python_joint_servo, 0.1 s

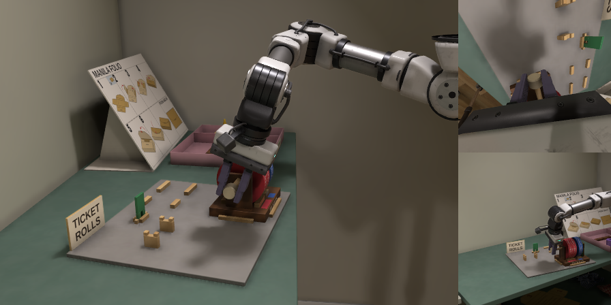R joints 21 104 -92 119 -98 87 6, 641 260 87, 33 -4 -94, 94 6 33, 26. Torso joints 577. Camera 332 1039 429, 35 -89 -30, -93 -36 -2
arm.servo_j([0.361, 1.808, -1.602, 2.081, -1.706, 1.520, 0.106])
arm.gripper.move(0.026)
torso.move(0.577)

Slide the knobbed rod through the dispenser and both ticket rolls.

arm.servo_j([0.361, 1.809, -1.609, 2.078, -1.707, 1.525, 0.101])
arm.gripper.move(0.019)
